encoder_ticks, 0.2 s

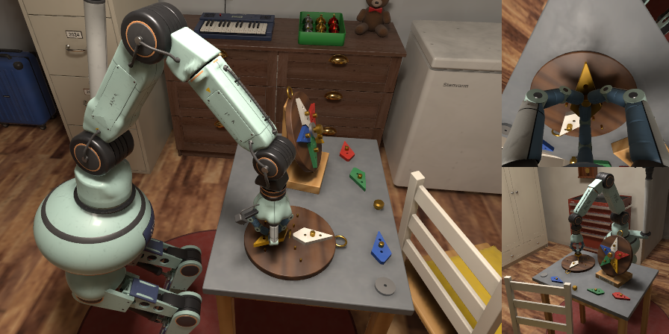R joints 27 16 110 7 44 -121, 382 -203 65, 0 0 -100, 1 100 0, 9, tips 0 -11 132, 11 6 132, -11 6 132. Torso joints 162. Base. Camera 281 -844 828, 6 77 -64, 100 -8 0
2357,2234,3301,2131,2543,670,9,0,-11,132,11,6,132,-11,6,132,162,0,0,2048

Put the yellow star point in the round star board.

2356,2244,3299,2132,2535,670,0,0,-7,129,1,3,126,-1,3,126,162,0,0,2048
